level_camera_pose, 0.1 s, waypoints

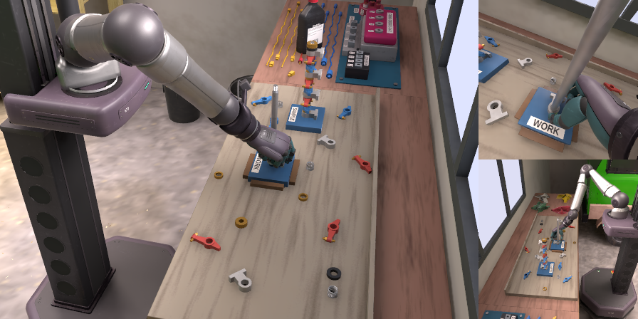R 93 794 1087, 9 93 37, 97 0 -22, 25, tips 15 19 124, 15 73 125, 6 45 63, -10 43 56, -22 42 51. Base. Camera 864, 0 59 81, 100 0 0
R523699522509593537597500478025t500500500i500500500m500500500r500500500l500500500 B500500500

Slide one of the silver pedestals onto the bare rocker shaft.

R523701522509593536597500477010t501517497i502484497l501500501
